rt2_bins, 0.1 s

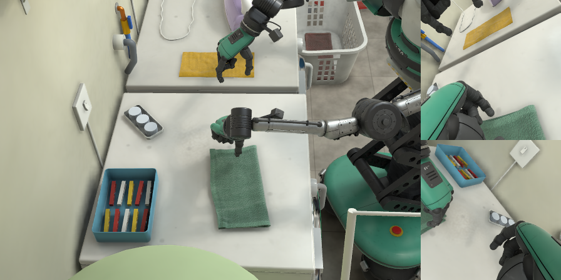R 599 -97 157, 0 0 -100, 100 0 0, 41, tips 15 8 124, 15 85 125, 6 43 74, -10 40 66, -22 39 60. L 660 57 46, 0 1 -100, 0 100 1, 20, tips 15 -23 124, 16 -71 125, 7 -44 74, -10 -40 66, -21 -39 60. Camera 965 990 1166, -17 -65 -74, -95 32 -7

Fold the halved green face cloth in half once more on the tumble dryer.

0 128 128 128 128 128 128 147 128 128 128 128 128 128 128 128 128 128 128 128 128 128 128 128 128 124 128 128 128 203 128 128 128 128 128 128 128 128 128 128 128 128 128 128 128
